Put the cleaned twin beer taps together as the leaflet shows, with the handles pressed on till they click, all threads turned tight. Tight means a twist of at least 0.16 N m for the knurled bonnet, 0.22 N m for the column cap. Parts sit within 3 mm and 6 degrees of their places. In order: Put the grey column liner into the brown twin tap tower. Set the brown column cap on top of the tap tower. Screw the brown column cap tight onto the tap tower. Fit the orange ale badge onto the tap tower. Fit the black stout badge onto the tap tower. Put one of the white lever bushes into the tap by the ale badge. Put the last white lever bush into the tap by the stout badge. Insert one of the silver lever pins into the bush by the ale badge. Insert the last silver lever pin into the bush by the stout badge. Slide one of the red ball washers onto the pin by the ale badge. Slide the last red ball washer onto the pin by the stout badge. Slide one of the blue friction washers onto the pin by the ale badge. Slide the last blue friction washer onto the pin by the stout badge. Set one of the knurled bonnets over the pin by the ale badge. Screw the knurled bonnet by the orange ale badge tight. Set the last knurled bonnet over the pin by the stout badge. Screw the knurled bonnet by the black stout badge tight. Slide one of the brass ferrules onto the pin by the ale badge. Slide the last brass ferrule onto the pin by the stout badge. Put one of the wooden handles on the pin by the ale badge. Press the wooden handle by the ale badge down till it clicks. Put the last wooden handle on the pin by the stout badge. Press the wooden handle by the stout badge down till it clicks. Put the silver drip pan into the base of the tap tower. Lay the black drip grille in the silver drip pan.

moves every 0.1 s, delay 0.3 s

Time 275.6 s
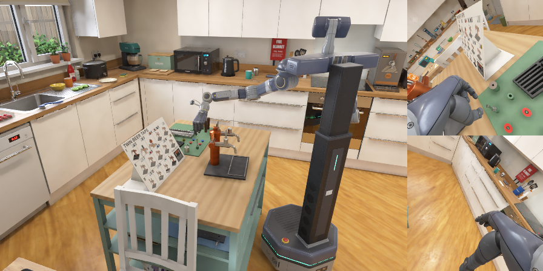C524 R737650750500600500464500593096t515488623i521606624m504606625r487607622l472604602e741657678 L489683670500600499546501589012t515472624i516434625m506456574r490460566l479460559e580622692

hold
L500506499
L500512499
L500516499500501499500
L500516499
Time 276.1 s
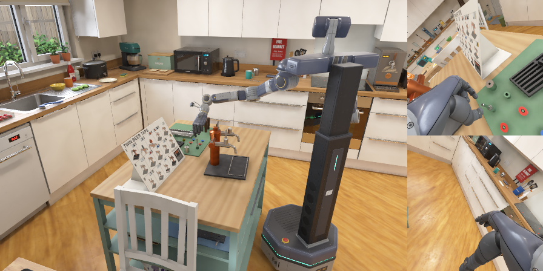C524 R737650750500600500464500593096t515488623i521606624m504606625r487607622l472604602e741657678 L489685670499600500546500589012t515472624i516434625m506456574r490460566l479460559e580623691

L501515498500500500500
L501512499
L501506499
hold
L500499499
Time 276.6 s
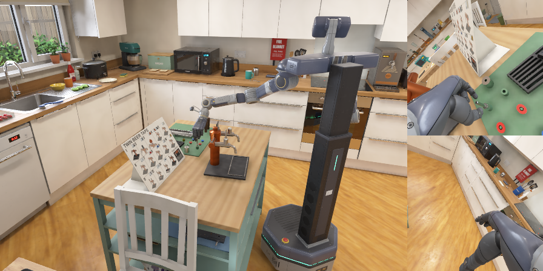C524 R737650750500600500464500593096t515488623i521606624m504606625r487607622l472604602e741657678 L489694670500600500546500589012t515472624i516434625m506456574r490460566l479460559e578626688

hold
Lt500496500i500504500
Lt500495500i500505500
Lt500495500i500505500
Lt500496500i500505500
Lt500496500i500505500
Lt500496500i500505500
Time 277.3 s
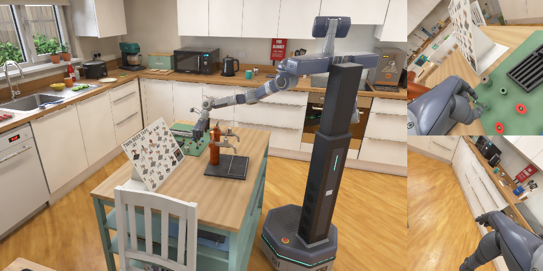C524 R737650750500600500464500593096t515488623i521606624m504606625r487607622l472604602e741657678 L489695670500600500546500589007t515468624i516437626m506456574r490460566l479460559e578626688

Lt500496500i501506500
Lt500495500i501506500
Lt500498499i500503499
Lt501494498i501506497m500500499r500500499l500500499
Lt501490496i502509496m500500497r500500497l500500497
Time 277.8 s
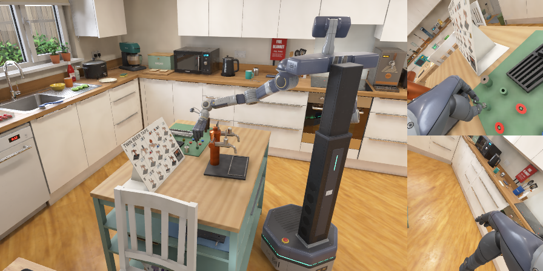C524 R737650750500600500464500593096t515488623i521606624m504606625r487607622l472604602e741657678 L489695670500600500546500589000t515464625i516444626m506456574r490460566l479460559e578626688

hold
Lt501490497i502510497m500500497r500500497
Li501510497m500500497r500500497l501499498
Lm500500497l501499498
L501498499m500500497r500500497l500499498
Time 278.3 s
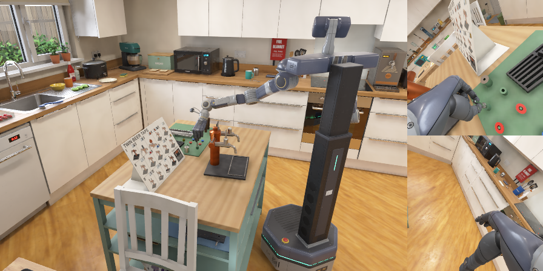C524 R737650750500600500464500593096t515488623i521606624m504606625r487607622l472604602e741657678 L489695670500600500546500589000t515462624i517444626m506456571r490460563l479460557e578626688

L501495499
L501485499m500500497r500500497l500500498
L501474499e503488510
L504460497500499500500e506483515
L508450494500497500500m500500497r500499498l500499498e509482517
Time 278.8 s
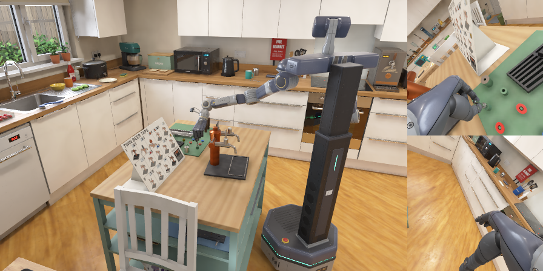C524 R737650750500600500464500593096t515488623i521606624m504606625r487607622l472604602e741657678 L489693670500600500546500589000t515463624i516445626m506456567r490460560l479459554e579625689

L513447491500496500500e510482516
L516447488500495500500e510482514
L517448487500494500500m500499499r499498499e508481513
L518449486500494499500e506481511
L519450485500493499500e505482509
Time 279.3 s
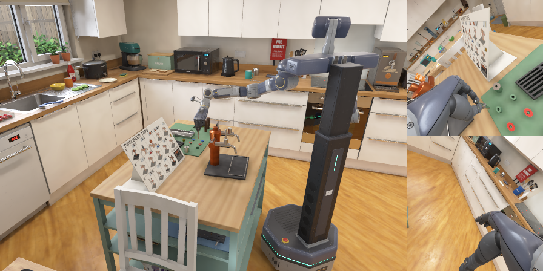C524 R737650750500600500464500593096t515488623i521606624m504606625r487607622l472604602e741657678 L493669667500600500542500591000t515463624i516445626m506456563r491459557l478458551e584615698

L521451483500493500500e505480509
L525455480500492500500e506482508
L530460477500490500500e507485507
L535468473500488499500e506490505
L539477470499486499500e507494504
